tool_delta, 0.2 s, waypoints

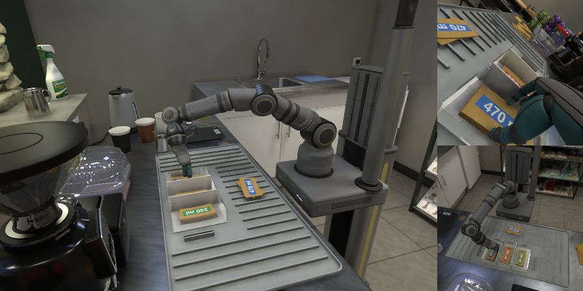R -119 471 807, 7 100 3, 23 1 -97, 28, tips 13 12 105, 13 67 105, 6 38 52. Base. Camera 509, -1 40 92, 100 3 0

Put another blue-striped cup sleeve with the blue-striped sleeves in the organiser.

R499500504500500500485t500509499i500492499m500500500 B500500500
